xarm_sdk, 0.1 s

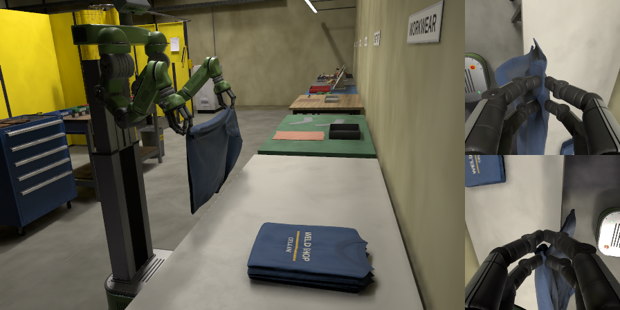R 425 -309 1162, 38 0 -92, -92 2 -38, 0, tips 18 -3 147, 18 6 148, -18 10 146, -18 -6 147. L 440 298 1161, 38 0 -93, 93 -2 38, 1, tips 17 8 146, 18 -9 145, -18 -8 147, -18 10 146. Base. Camera 993 -1580 1448, -27 92 -28, 96 27 -5
right.set_servo_cartesian([425.5, -309.1, 1162.2, -157.6, 0.2, -91.1])
right.set_gripper_position(0)
right.move_thumb(18.4, -3.2, 147.4)
right.move_index(18.4, 6.0, 148.3)
right.move_middle(-18.4, 10.2, 145.9)
right.move_ring(-18.4, -5.9, 146.9)
left.set_servo_cartesian([439.5, 297.9, 1161.3, 157.9, -0.1, 89.0])
left.set_gripper_position(5)
left.move_thumb(17.1, 8.0, 146.2)
left.move_index(18.4, -8.8, 145.3)
left.move_middle(-18.4, -7.7, 146.9)
left.move_ring(-18.4, 9.6, 146.3)
base.move(0.0, 0.0, 0.0)

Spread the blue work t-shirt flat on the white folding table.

right.set_servo_cartesian([425.3, -309.3, 1162.1, -157.7, 0.2, -91.1])
right.move_thumb(18.4, 23.5, 130.2)
right.move_index(18.4, -32.0, 121.5)
right.move_middle(-18.4, -23.4, 125.4)
right.move_ring(-18.4, 29.2, 122.6)
left.set_servo_cartesian([439.5, 298.1, 1161.5, 157.9, -0.1, 89.2])
left.set_gripper_position(0)
left.move_thumb(18.2, -15.9, 131.9)
left.move_index(18.4, 24.3, 125.0)
left.move_middle(-18.4, 26.8, 123.4)
left.move_ring(-18.4, -25.6, 124.0)
base.move(-1.2, 0.0, 0.0)
